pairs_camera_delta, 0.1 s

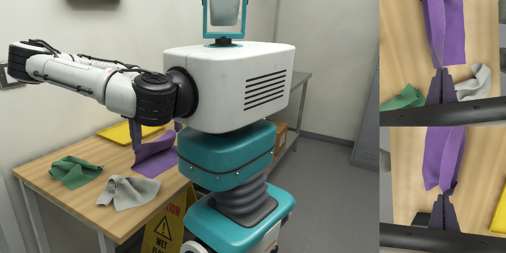R -47 2 1121, 0 92 39, -80 -23 56, 2. L -188 71 965, 1 92 38, 79 23 -57, 2. Base. Camera 536, -1 -92 -38

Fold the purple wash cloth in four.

R: position x=+14 y=+20 z=-3 rotation rx=-0.2 ry=+0.0 rz=-0.2 grip=-2 | L: position x=+11 y=+19 z=-2 rotation rx=-0.1 ry=+0.0 rz=-0.1 grip=-2 | base forward=+0 left=+0 turn_left=+0.0
